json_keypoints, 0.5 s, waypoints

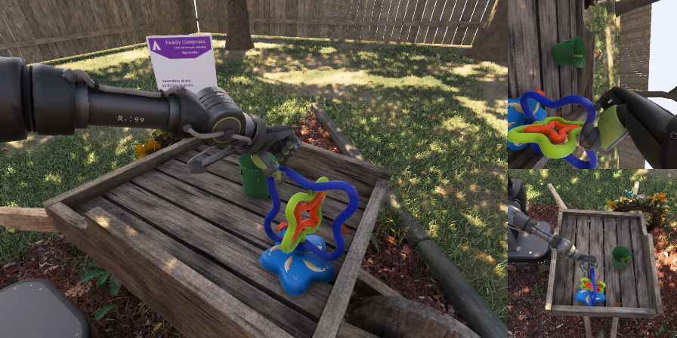R 570 -498 634, 22 -57 -79, 91 40 -4, 19, tips 18 27 98, 20 74 98, 6 50 71, -12 46 64, -26 44 58. Camera 171 -688 939, 69 46 -56, 54 -84 -3
{"arm": {"points": [543.9, -430.5, 729.2, 552.4, -506.4, 634.5, 588.2, -490.6, 633.2], "thumb": [18.5, 26.6, 97.5], "index": [20.1, 73.8, 98.0], "middle": [6.3, 49.9, 70.5], "ring": [-12.2, 46.1, 63.5], "little": [-26.3, 44.2, 57.8]}}

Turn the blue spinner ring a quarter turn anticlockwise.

{"arm": {"points": [476.9, -478.9, 727.3, 527.9, -542.7, 637.2, 551.0, -510.6, 636.3], "thumb": [18.4, 25.7, 97.8], "middle": [6.3, 49.9, 70.6], "ring": [-12.2, 46.1, 63.6], "little": [-26.2, 44.3, 57.4]}}
